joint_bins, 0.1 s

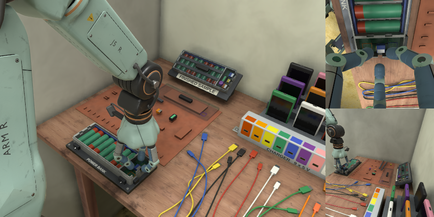R joints 37 -1 135 12 37 32, 236 -186 51, 1 0 -100, 20 -98 0, 23, tips 0 -20 147, 17 10 147, -17 9 147. Torso joints 150. Camera -254 -161 608, 78 -12 -62, -13 -99 4

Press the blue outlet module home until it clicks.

129 126 129 128 128 153 43 128 128 128 128 128 128 128 128 128 128
